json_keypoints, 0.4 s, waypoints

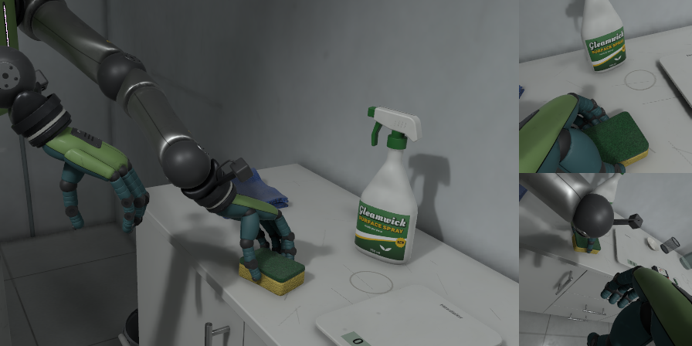R 483 -300 158, 1 0 -100, 93 37 1, 50, tips 15 14 124, 21 79 125, 4 79 125, -12 80 122, -28 82 109. L 692 -128 27, 34 -22 -91, -56 -83 -1, 58, tips 15 -9 125, 21 -83 126, 4 -82 126, -13 -82 122, -27 -83 111. Camera 814 -957 497, -17 92 -35, 98 20 5
{"right": {"points": [482.3, -299.5, 277.6, 450.6, -312.8, 157.4, 515.9, -286.4, 157.9], "thumb": [15.0, 13.8, 124.4], "index": [20.9, 79.2, 125.5], "middle": [4.0, 79.2, 125.3], "ring": [-12.3, 79.7, 121.8], "little": [-27.7, 82.0, 109.0]}, "left": {"points": [651.0, -101.1, 136.8, 670.5, -160.1, 26.9, 714.0, -95.0, 27.5], "thumb": [15.2, -9.3, 124.9], "index": [20.8, -83.5, 125.9], "middle": [4.1, -81.7, 125.6], "ring": [-12.5, -81.6, 121.8], "little": [-27.1, -82.9, 110.9]}}

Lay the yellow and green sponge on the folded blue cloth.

{"right": {"points": [482.3, -299.5, 277.7, 450.6, -312.9, 157.4, 516.0, -286.4, 157.9], "thumb": [15.1, 14.0, 124.2], "index": [21.0, 79.2, 125.5], "middle": [4.0, 79.8, 125.7], "ring": [-12.5, 79.3, 121.5], "little": [-27.6, 81.6, 108.8]}, "left": {"points": [651.0, -101.2, 136.7, 675.7, -152.3, 26.9, 708.7, -102.9, 27.4], "thumb": [15.5, -23.0, 123.4], "index": [20.8, -77.2, 125.1], "middle": [4.0, -74.7, 125.1], "ring": [-12.6, -75.3, 121.9], "little": [-27.6, -77.4, 109.2]}}
